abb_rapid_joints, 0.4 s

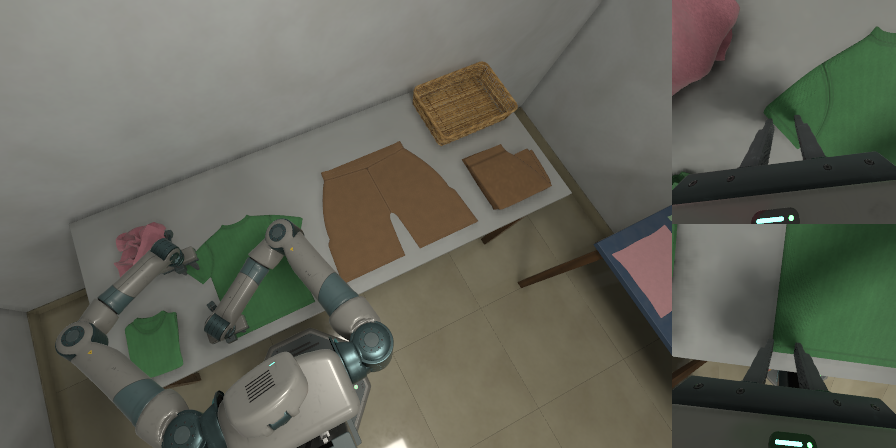R joints 75 -7 -110 111 69 -80 123, 325 138 29, 0 0 -100, 0 -100 0, 38. L joints 75 37 -97 92 77 -75 58, 623 217 30, 0 1 -100, 0 -100 -1, 38. Torso joints 768. Base. Camera 97 -115 1519, 29 -17 -94, -43 -90 3
T_ROB_R: MoveAbsJ [74.8,-7.0,-109.8,111.3,68.8,-79.6,123.3], vmax, fine, tool0;
T_ROB_R: g_MoveTo 38.1;
T_ROB_L: MoveAbsJ [75.1,36.9,-96.8,92.3,76.5,-75.1,57.8], vmax, fine, tool0;
T_ROB_L: g_MoveTo 38.2;
Set_torso [767.5];
Set_base [0.0,0.0,0.0];

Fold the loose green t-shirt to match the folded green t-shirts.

T_ROB_R: MoveAbsJ [73.8,-7.2,-110.7,110.6,67.8,-79.1,122.7], vmax, fine, tool0;
T_ROB_L: MoveAbsJ [74.0,36.6,-96.6,90.6,76.6,-73.9,56.5], vmax, fine, tool0;
Set_base [-0.1,0.0,0.0];
